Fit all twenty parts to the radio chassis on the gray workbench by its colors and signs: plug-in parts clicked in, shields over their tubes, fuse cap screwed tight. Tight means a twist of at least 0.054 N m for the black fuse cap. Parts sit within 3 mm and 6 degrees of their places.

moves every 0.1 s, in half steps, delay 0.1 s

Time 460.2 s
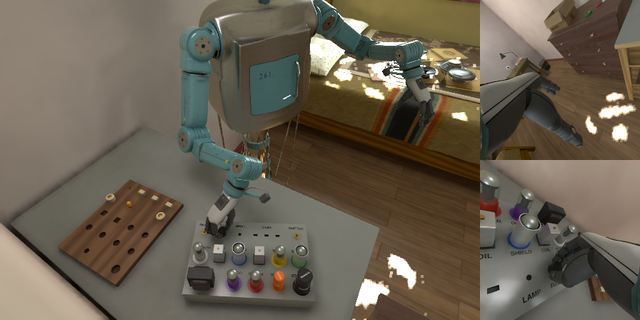C544 R482686365500600501418500442017t515531624i524563625m506563625e457652435 L655653461500600500454500589096t515512623i521394624m504394625e629625551

Ri499494498
R500498500500498500500t500505499i500497499m500497499
R500498500500496500500t501500500i500499500m500499500
R500498500500494500500t500499500i500501500m500501500
R500500500500492500500t500499500i500502500m500502500
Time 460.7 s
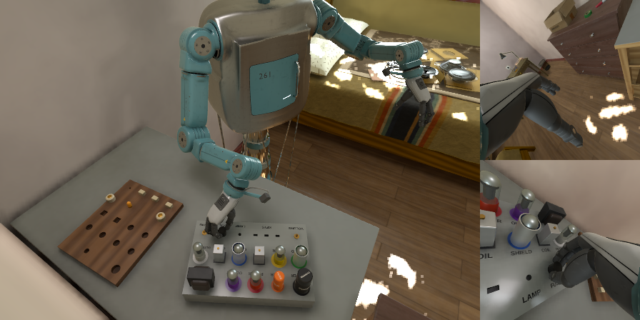C544 R482686365500600501419500441018t515530624i524563625m507564625e457652435 L655653461500600500454500589096t515512623i521394624m504394625e629625551

R500500500500482500500t500498500i500502500m500502500
R502500501500464500500t500497500i500503500m500503500
R499500502500438500500t500497500i500503500
R497500500500412500500
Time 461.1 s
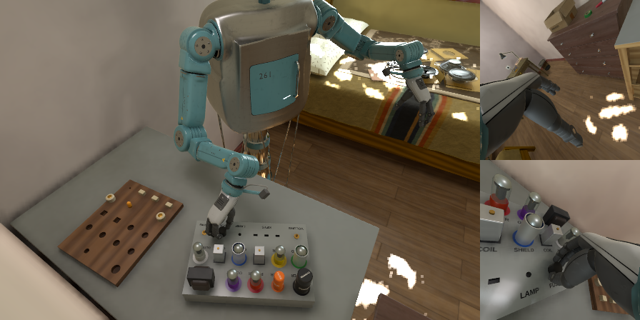C544 R482686365500600501428500430023t515528624i524566625m507567626e453652436 L655654461500600500454500589096t515512623i521394624m504394625e629625551

R499500502500394500500e379458513
R499500502500388500500t500499500i500501500m500501500
R499500502501386498500
R499500502501386498500t500499500
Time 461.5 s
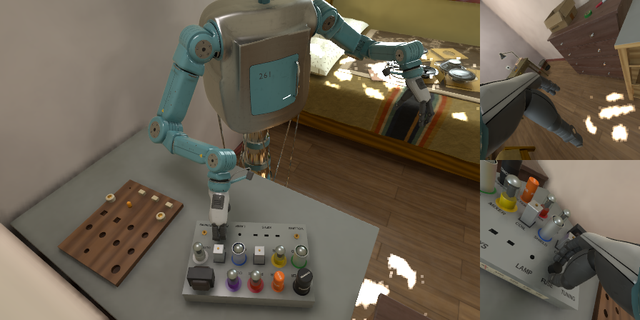C544 R482686365498600500491500400027t515526624i524568625m507568625e430644439 L655653461500600500454500589096t515512623i521394624m504394625e629625551

R500500500501392498500
R498500499501400498500
R497498498500406497500e470414444
R495498496500412497500e491430443
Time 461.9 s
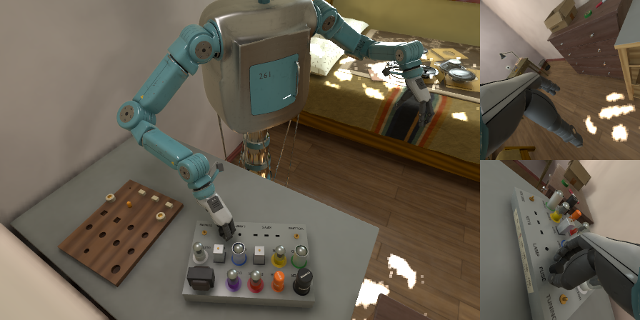C544 R482686365498600501565502424029t515525624i524569625m507569626e414626431 L655653461500600500454500589096t515512623i521394624m504394625e629625551

R495500494501418498500
R495500494500414500500
R500500497500404500500
R501498498501394498500
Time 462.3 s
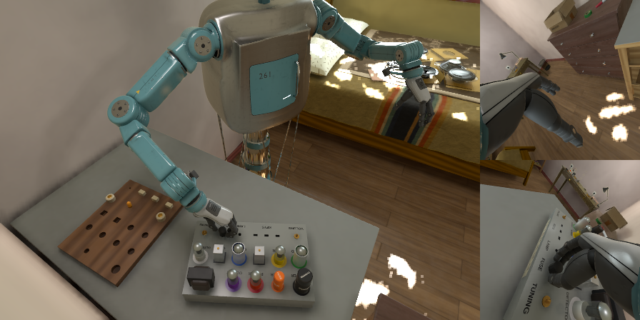C544 R481686365499600500597501476029t515525624i524569625m507569626e416619422 L655654461500600500454500589096t515512623i521394624m504394625e629625551

R504498498501388498500
R503498500500388500500
R501500498499388502500
R501500498499386502500
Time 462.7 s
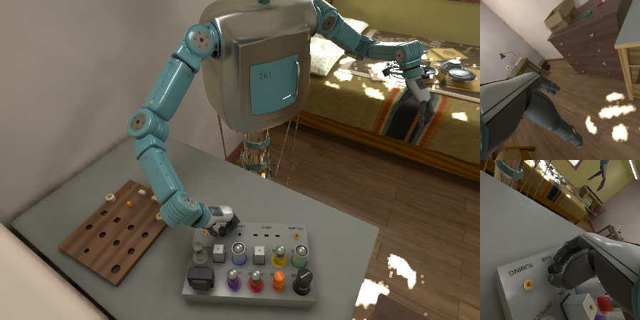C544 R481686364501600500586499552029t515525624i524569625m507569626e433623410 L655653461500600500454500589096t515512623i521394624m504394625e629625551

R501500498500386503500
R500498497499404504500
R498498499499446504500
hold
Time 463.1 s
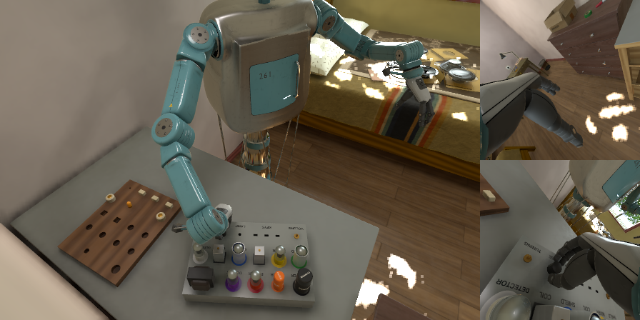C544 R482686364501600501525499597029t515525624i524569625m507569626e453620400 L655654461500600500454500589096t515512623i521394624m504394625e629625551

hold
R500502500500500500500
R501500498
hold
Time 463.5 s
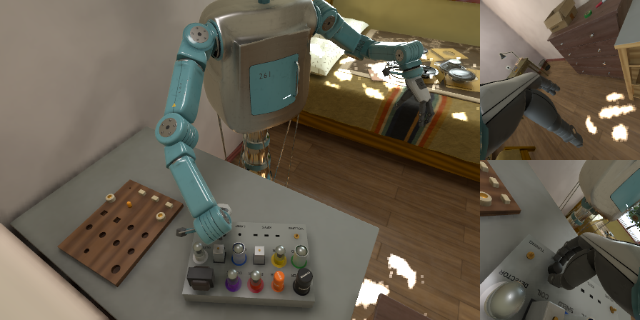C544 R482686364500600501517499598029t515525624i524569625m507569626e454619400 L655653461500600500454500589096t515512623i521394624m504394625e629625551

Rt500501500i500499500m500498500
R500502500500502500500t500504500i500495500m500494500
R500502500500508500500
R500500500500524500500t500504500i500495500m500495500
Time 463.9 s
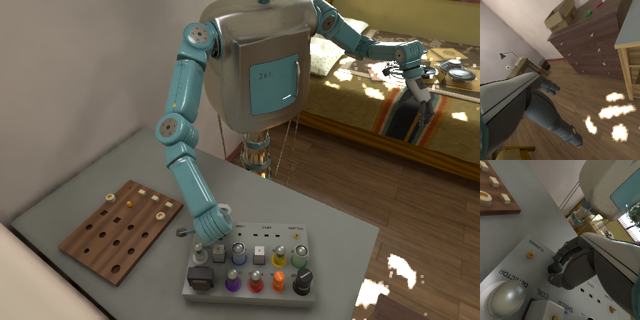C544 R482686364500600501518499598026t515526624i524567625m507567626e455619400 L655653461500600500454500589096t515512623i521394624m504394625e629625551

R497500500500542500500t500503500m500499499
R497502500500570500500m500497499e439508521
R497502500500594500500t502515495i498492497m499491496
R499500502500606500500t503526490i497487495m499485494
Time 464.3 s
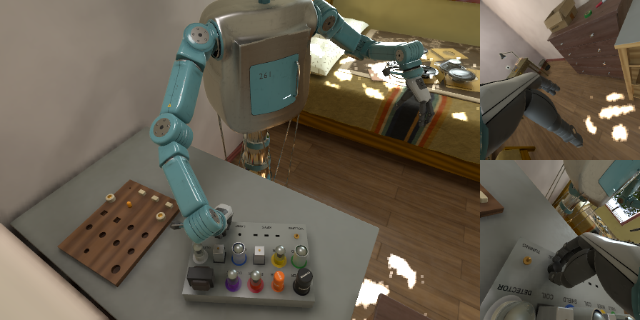C544 R482686364500600500547500589020t515529624i524564626m507564625e448620402 L655654461500600500454500589096t515512623i521394624m504394625e629625551

R499500502500608500500t503526489i497487495
R499498502498608499500t503525491i498487496
R499498502498608499500t503523491e405482561
R499498502498602499500t502522492i499488496m500487495
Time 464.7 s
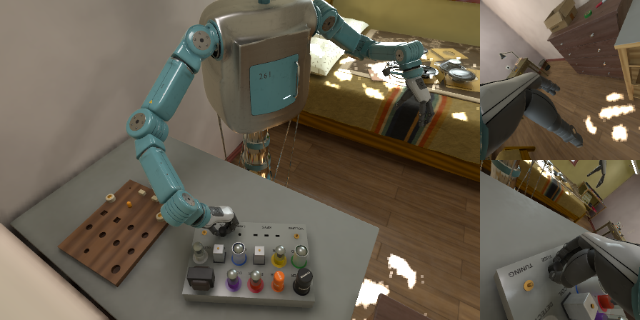C544 R481686364499600500595501531016t515531624i523562625m506562625e427623414 L655653461500600500454500589096t515512623i521394624m504394625e629626551

R499500502501594498500t502519494i498490497m500489496
R500500503501588498500t501516495i498491497m499490496
R502500504498584499500t501514496i498493498m499491497e471502538
R504500505498582499500t501511496i499494498m499493497e492548554
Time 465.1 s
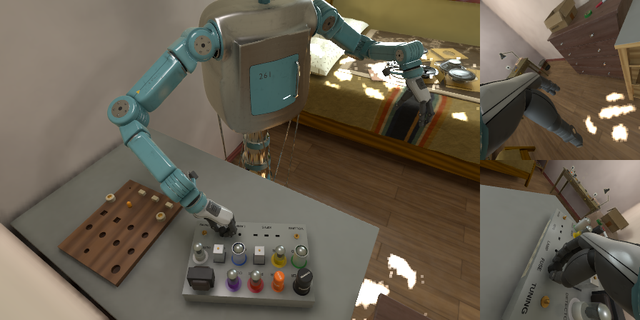C544 R481686364499600501593501462016t515531624i524563625m507563625e414617422 L655654461500600500454500589096t515512623i521394624m504394625e629625551

R502500504500590500500t502511497e513576563
R500500503500598500500m500493497
R502498501498606499500t503513496m500491496
R502498501497610500500t503515495i499492498m500490496
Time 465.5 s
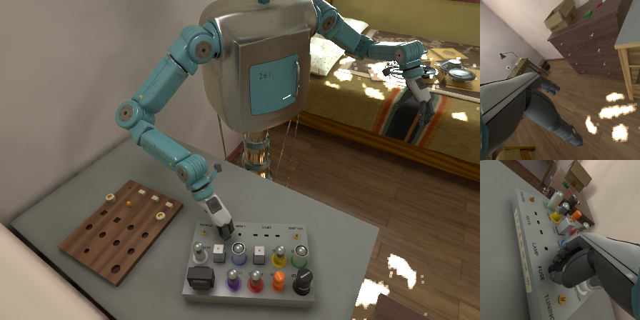C544 R481686365499600501552501414017t514531624i524563625m506563626e416629433 L655653461500600500454500589096t515512623i521394624m504394625e629625551

R502498501499610502500
R502498501499610502500t502516495
R501498498500610500500
R501498498500610500500t503515495
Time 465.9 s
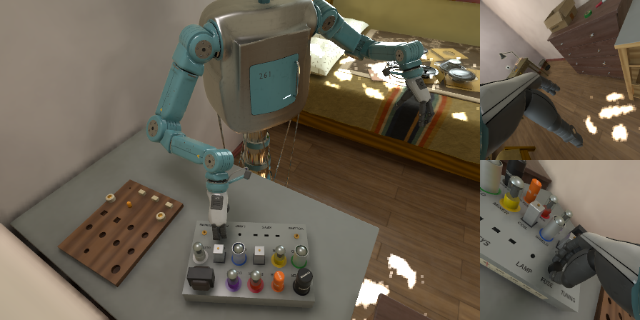C544 R482686365500600500476500403016t514531624i525562625m506563625e435647439 L655654461500600500454500589096t515512623i521394624m504394625e629625551

R502498501500582503500i498494498
R503498502500540503500t509513497m500492497
Rt511511497i498495498m500493497
R500500500500496500500
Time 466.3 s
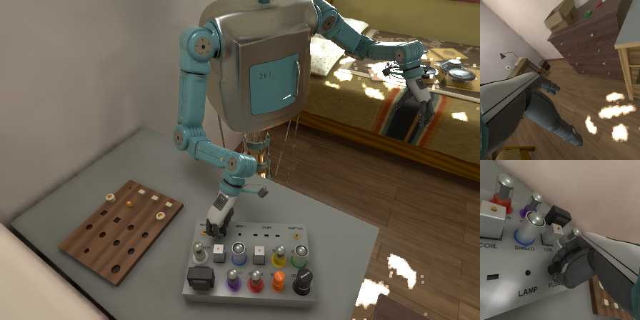C544 R482686365500600500428500431015t508532623i525562625m506562625e453652437 L655654461500600500454500589096t515512623i521394624m504394625e629625551

R500500500t512511497
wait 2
R501500498500500500500
Rt507507499i499496499m500496499
Rt501501500i500499500m500499500
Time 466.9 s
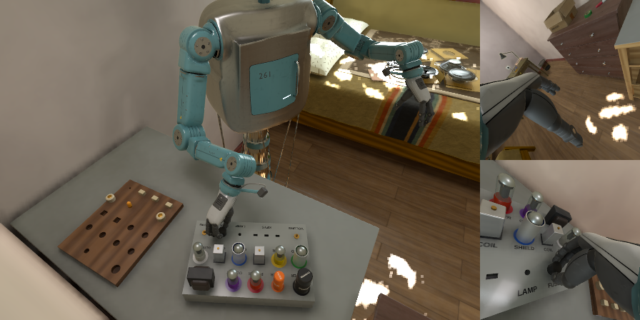C544 R481686365500600500429500429016t511531623i525562625m507562625e453652438 L655653461500600500454500589096t515512623i521394624m504394625e629625551

Rt500499500i500501500m500501500
Rt500499500i500502500m500502500
R502500501t500499500i500503500m500502500
Rt500498500i500503500m500503500
Rt500497500i500504500m500504500
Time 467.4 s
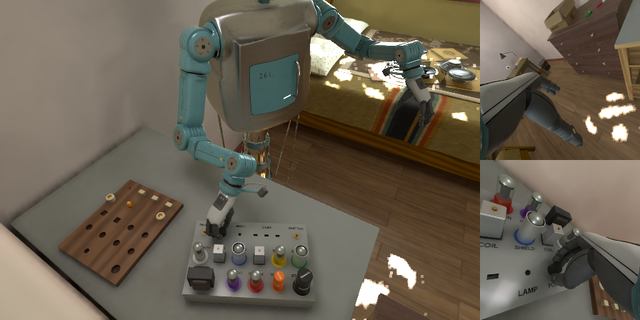C544 R482686365500600500429500429022t510528624i525565625m507565626e453652437 L655654461500600500454500589096t515512623i521394624m504394625e629625551

hold
Rt502498500m500503500
Rt504499500i499501500
R500492500
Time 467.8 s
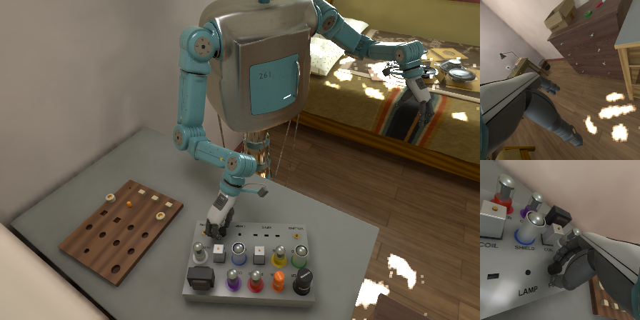C544 R482686365500600500429500430028t511526624i525568625m507568625e453652437 L655653461500600500454500589096t515512623i521394624m504394625e629625551

R498470499t503499501
R491442498
R478414496
R455400493500498500500t501500500
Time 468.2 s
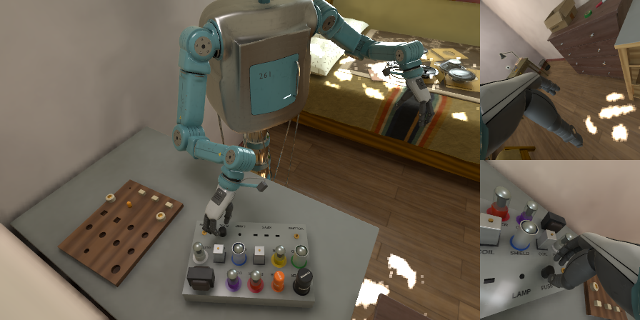C544 R480678365500600500429500429029t514524625i524569625m507569625e453652436 L655654461500600500454500589096t515512623i521394624m504394625e629625551

R426406491e466482482
R402424493500496500500e475494503
R384446500502496501500e462496516
R377464509502496501500
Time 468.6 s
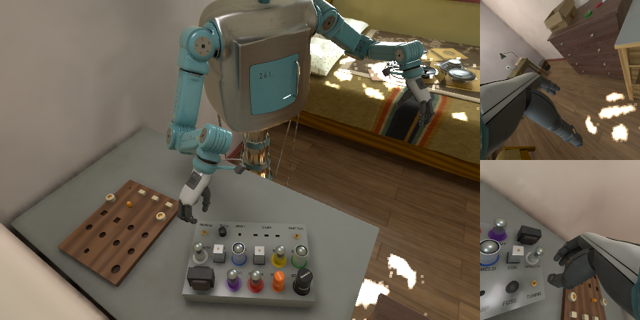C544 R464660363501600500431501428029t515525624i524569625m507569625e447649433 L655653461500600500454500589096t515512623i521394624m504394625e629625551

R374478517
R374488527499496502500
R376498541499496502500
R382506553500496500500
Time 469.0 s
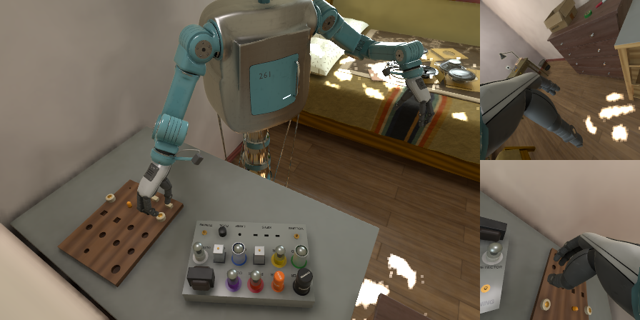C544 R437655367501600500433500426029t515525624i524569625m507569625e434647441 L655653461500600500454500589096t515512623i521394624m504394625e629625551

R387514562502496501500
R394522570500496503500
R402534579499496502500
R414548583
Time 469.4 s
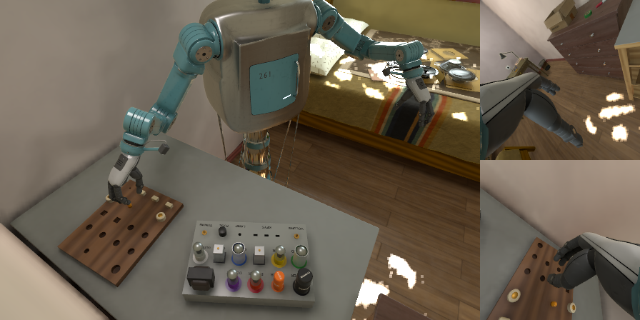C544 R414659381500600500436500423029t515525624i524569625m507569625e426647460 L655654461500600500454500589096t515512623i521394624m504394625e629625551

R425566581502498501500
R439582569502498501500
R458596551500498500500
R477594533
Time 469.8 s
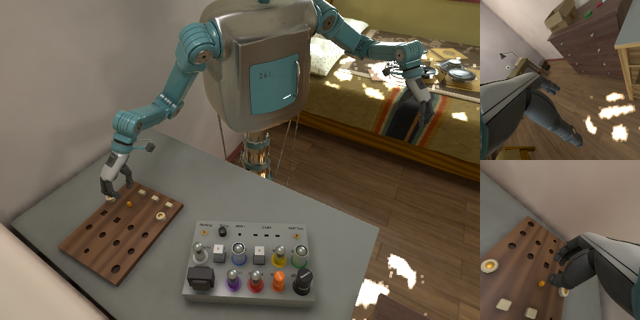C544 R399674397501600500437501422029t515525624i524569625m507569625e428647482 L655653461500600500454500589096t515512623i521394624m504394625e629625551

R491570516e515500527
R499542504e495492516
R500518500e486488509
R500506500e488490506
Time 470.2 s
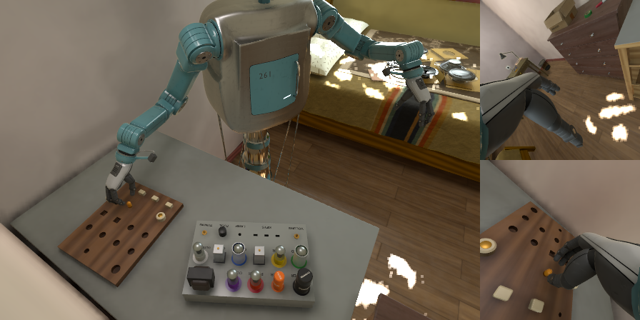C544 R398687400501600500437501422029t515525624i524569625m507569625e432646489 L655654461500600500454500589096t515512623i521394624m504394625e629625551

hold
hold
R500500500
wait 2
R499520502t500501500m500499500
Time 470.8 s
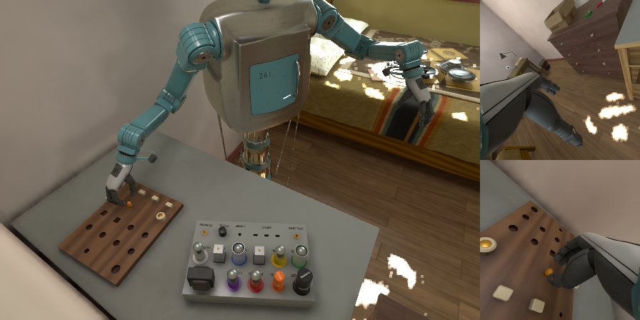C544 R397687400500600500437501422029t515525624i524569625m507569625e430645489 L655653461500600500454500589096t515512623i521394624m504394625e629625551

R499540502t501507499i500497500m500496499e498498503
R500540500t500502500i500498500m500497500e491494506
R498526499t500506499i500497500m500497499e489492504
R500512500t501514496i499493498m499493498
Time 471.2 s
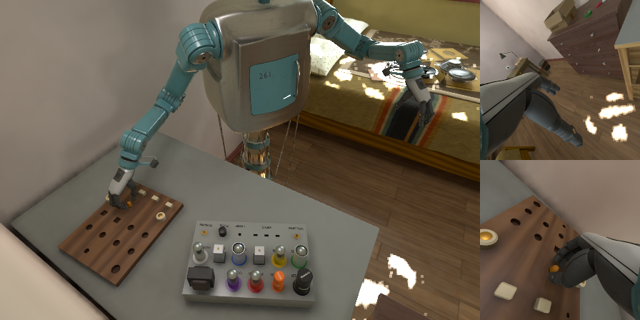C544 R397694400500600500437501422023t516528624i524567625m507566625e429645490 L655654461500600500454500589096t515512623i521394624m504394625e629625551

R500504500t500499500i500499500m500501500
Ri500502500m500502501
hold
hold
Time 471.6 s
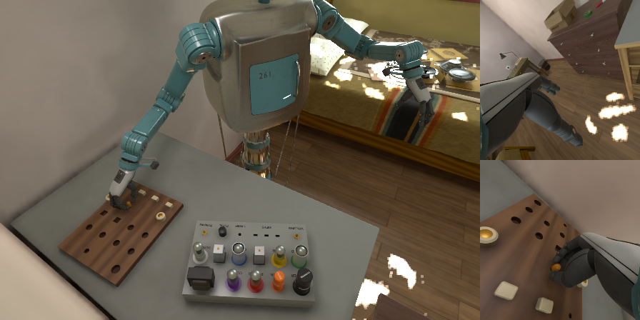C544 R397695400500600500437501422021t515530624i524565625m506566625e429644490 L655653461500600500454500589096t515512623i521394624m504394625e629625551

Rt500504500i500495500m500495500
Ri500490500
Rm500495500
Rt500503500i500496500m500495500
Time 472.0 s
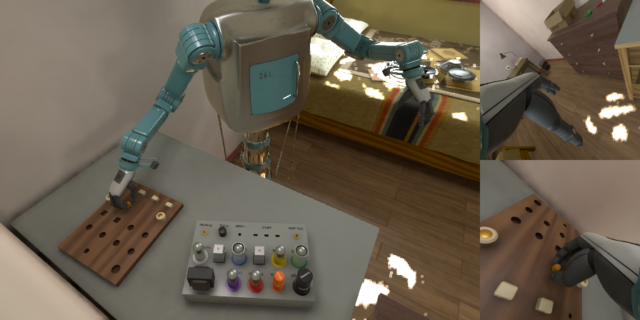C544 R397695400500600500437501422014t515532624i524560625m506562625e429644490 L655654461500600500454500589096t515512623i521394624m504394625e629625551

Rt500503500i500498500m500495500
hold
Rt500499500i500501500m500499499
Rt501510497i499496498m499495497
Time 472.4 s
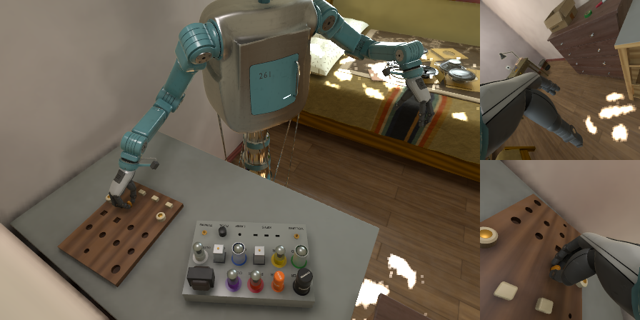C544 R397695400500600500437500422009t516534624i524557625m507558626e429644490 L655653461500600500454500589096t515512623i521394624m504394625e629625551

Rt502521492i498491496m499490495
Rt503527488i498487495m499487494
R500488500t501519493i498491497m500489495
R500468500
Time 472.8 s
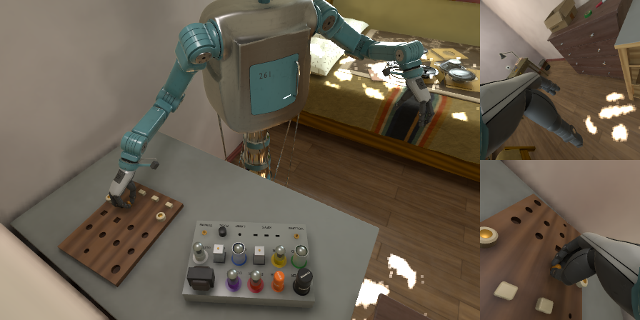C544 R397695400500600500437501422003t517538623i524555624m506558625e429644490 L655654461500600500454500589096t515512623i521394624m504394625e629625551

R511450486502494501500t500516494
R529440462502486501500t500514494i498493497m499489495
R552444439500478500500t500513495i499494497m499490495
R571454421500470500500t500512496i499494498m499491496
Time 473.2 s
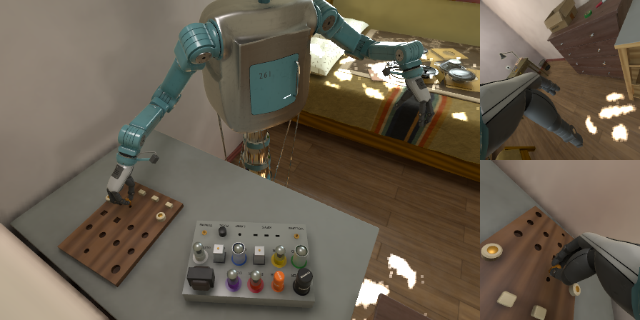C544 R401684395500600501442500418004t516537623i523555624m506557625e425643488 L655653462500600500454500589096t515512623i521394624m504394625e629625551

R584466413500464500500t500511496i499495498
R593476415500462500500
R599482422498460499500
R606484430498460499500t500513496e489496426
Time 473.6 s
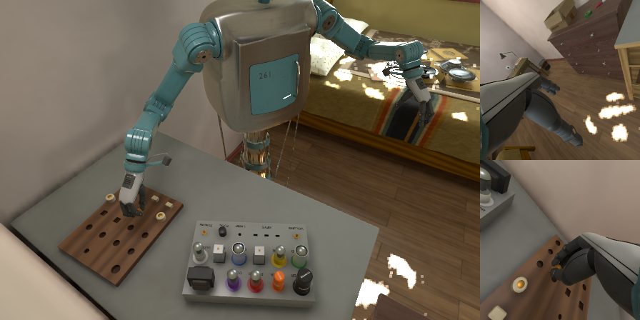C544 R419677377499600501465501406004t516537623i523555624m506557625e421643473 L655654461500600500454500589096t515512623i521394624m504394625e629625551

R610486438500460500500t500516494i499493497m500489495
R616486447501458498500t500519492i498492497m499488494
R620486458500458497500t500520492i498491497
R623486468498458499500t500519492i498492497
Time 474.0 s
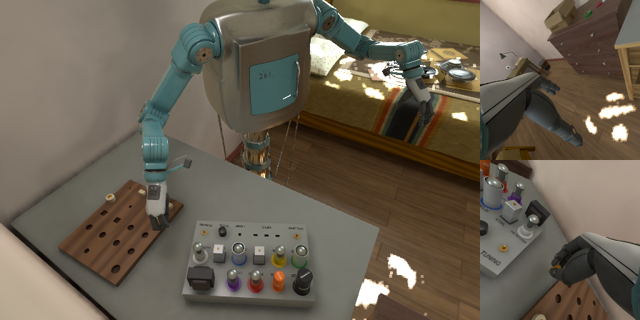C544 R443674365499600501495501400003t516538623i523554624m506557625e420642457 L655653461500600500454500589096t515512623i521394624m504394625e629625551

R625486477498460499500i498491497m500487494
R627488489500460497500t500518493
R628492497500460497500t500516494i498492497
R628500507500462500500t499515494i499493497m501488494
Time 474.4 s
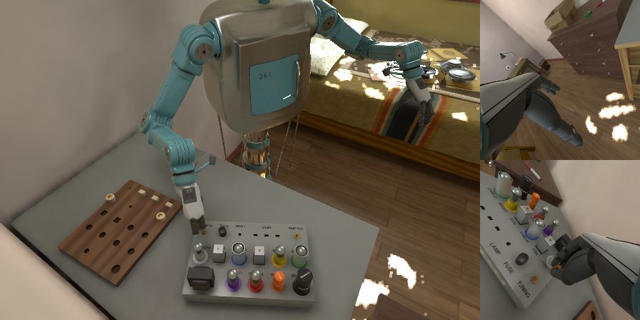C544 R473672361499600500528500404003t516538623i523554625m505557625e426643442 L655653461500600500454500589096t515512623i521394624m504394625e629625551

R619514513500466500500t499514495i499494497m501490495
R601530516500472497500t499512496i499495498m501491496
R570540513500480497500t499512496i499496498m500491496
R532538507t498509497i499498499m500493497
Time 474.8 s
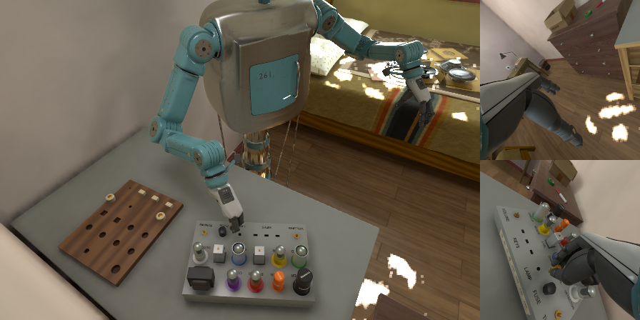C544 R494677364499600500547501412004t516537623i524553624m507557626e435646437 L655654461500600500454500589096t515512623i521394624m504394625e629625551

R509528502t498507498i499499500m499494497
R500516500t498506498
Rt499507498m499492497
hold
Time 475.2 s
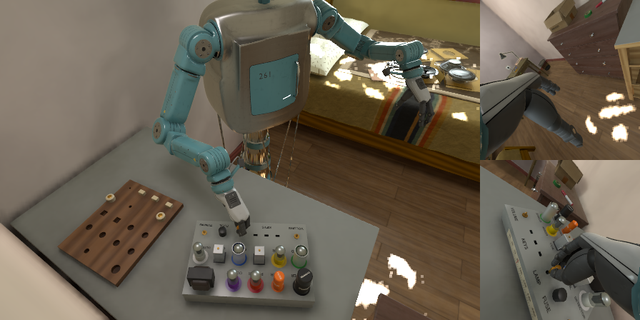C544 R495681364499600500548500412005t515536624i523554625m506558626e436647438 L655653461500600500454500589096t515512623i521394624m504394625e629625551

hold
R500500500500498500500
Rt500506498i500499499m500493496
hold
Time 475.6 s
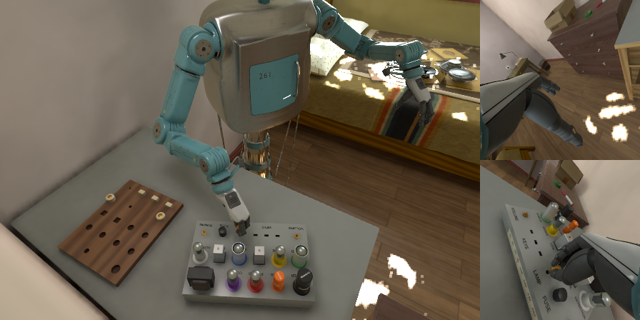C544 R495681364499600500549500413005t515536624i523554625m506557626e436647438 L655654461500600500454500589096t515512623i521394624m504394625e629625551

Rm500494497
Rt499508498m500494497
Rt499510497i499497500m500493497
Rt500511496i499497499m500492496
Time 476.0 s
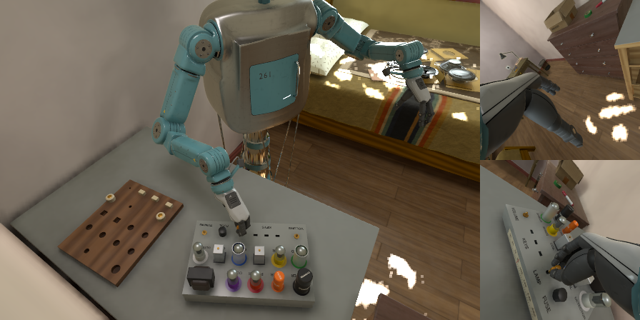C544 R495681364499600500549500413005t515536624i524554624m506557625e436647438 L655654461500600500454500589096t515512623i521394624m504394625e629625551

R503506500499500502500
R504514501496500502500t499509497m500492496
R503516500496500502500
R500514500
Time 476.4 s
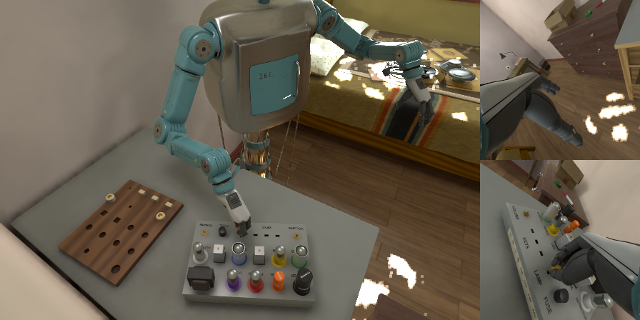C544 R495683364499600498549499413004t515536624i523554624m506557625e436647438 L655654461500600500454500589096t515512623i521394624m504394625e629625551

hold
hold
R500500500
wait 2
R500506500
R500512500
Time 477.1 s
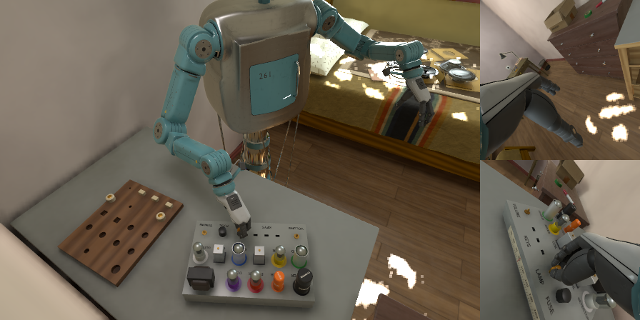C544 R495684364498600498549499413005t515536624i523554624m506557625e436648439 L655653461500600500454500589096t515512623i521394624m504394625e629625551

R500518500
R499520502
R499522504t500511496
R499526504t501514495i499496499m500491496
